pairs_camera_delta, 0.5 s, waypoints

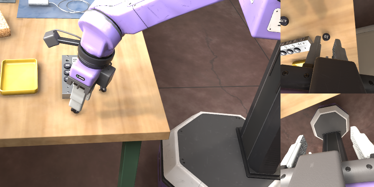R 65 -371 1006, -10 75 66, 2 -66 75, 94. L -129 11 828, -32 65 69, -36 60 -72, 28. Camera 616, 10 -75 -66

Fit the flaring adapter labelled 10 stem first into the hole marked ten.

R: position x=+0 y=+0 z=+1 | L: position x=+1 y=+23 z=+22 rotation rx=-0.4 ry=+0.5 rz=+1.0
